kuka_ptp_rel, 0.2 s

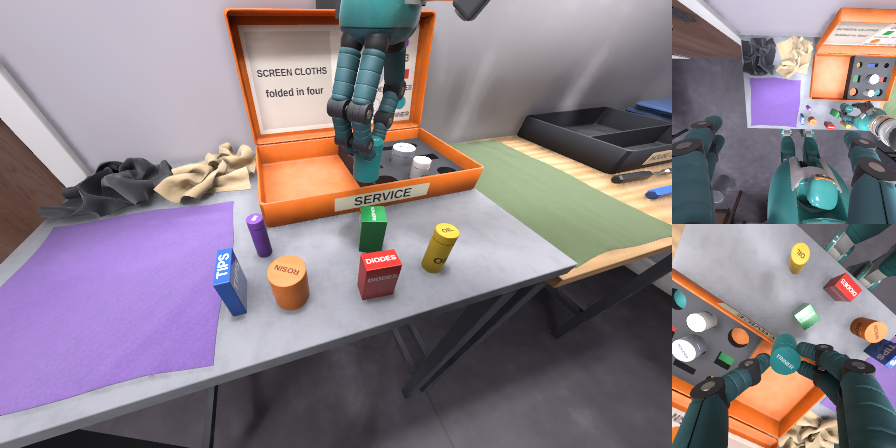R joints 104 55 -96 108 -81 70 121, 430 -127 126, 1 1 -100, -64 77 0, 26, tips 0 -22 146, 12 21 146, -12 21 147. L joints 126 49 -75 61 -66 115 -44, 484 147 469, 0 0 -100, 0 -100 0, 126, tips 0 75 145, 12 -74 147, -12 -74 147. Torso joints 484. Base. Head -15 42. Camera 189 -22 226, 72 -19 -67, -26 -97 0

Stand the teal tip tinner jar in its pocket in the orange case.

R: PTP_REL {A1 -1.20, A2 3.76, A3 -0.21, A4 -1.42, A5 0.45, A6 0.62, A7 -3.76}
R: GRIP(11.4)
L: PTP_REL {A1 -0.01, A2 -0.09, A3 -0.02, A4 -0.12, A5 -0.03, A6 0.01, A7 -0.05}
